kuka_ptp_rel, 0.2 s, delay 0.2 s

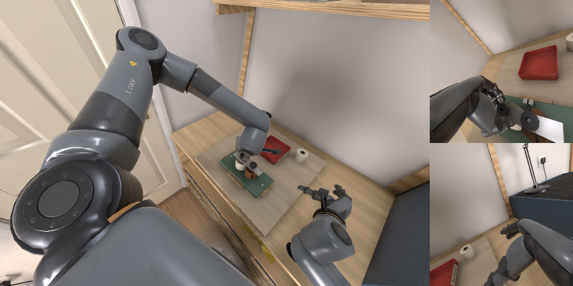R joints 3 44 -50 132 -32 -81 145, 496 -142 165, 71 39 -58, 48 -88 0, 96, tips 17 -13 122, 29 106 123, 6 107 125, -13 40 67. L joints 101 59 -111 112 -120 69 -67, 516 149 132, -1 1 -100, -87 -49 1, 33, tips 16 -22 123, 26 -72 124, 6 -71 124, -13 -40 67. Torso joints 673. Base. Camera 117 43 637, 57 37 -73, 55 -84 0

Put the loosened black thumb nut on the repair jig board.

L: PTP_REL {A1 -0.01, A2 0.31, A3 -0.11, A4 0.12, A5 -0.10, A6 -0.13, A7 -0.13}
